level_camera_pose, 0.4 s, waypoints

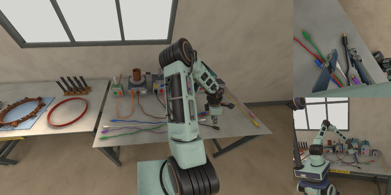R 482 615 371, 41 91 -9, -21 0 -98, 32. Base. Head -4 46. Camera 1482, 0 72 70, 100 0 0
R620654343541591491479500402032 B500500500 E500500

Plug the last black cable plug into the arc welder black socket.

R628655337539591486466500406032 E501500
